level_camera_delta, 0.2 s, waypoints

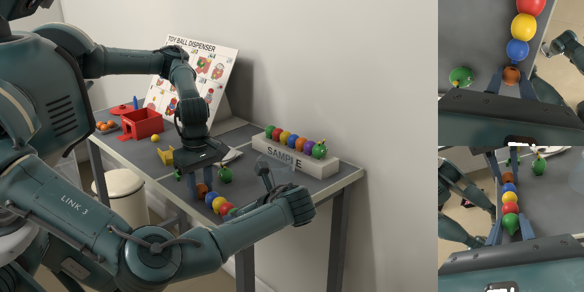R 8 551 787, -52 54 66, 78 -1 63, 33. L -75 552 904, 1 100 -1, -82 0 -58, 34. Base. Camera 574, -2 43 90, 100 5 0

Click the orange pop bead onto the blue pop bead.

R500501500500500500467 L505501493500501500466 B500500500
